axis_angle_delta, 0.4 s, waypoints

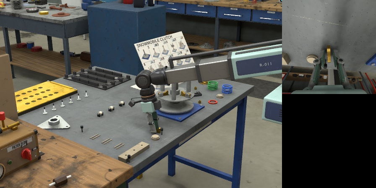R 611 261 20, -20 -4 -98, 20 -98 0, 23. Base. Camera -333 1516 795, 59 -72 -36, -78 -62 -2

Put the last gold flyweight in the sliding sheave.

position: -0.8 -0.2 0.0
base: 0.0 0.0 0.0
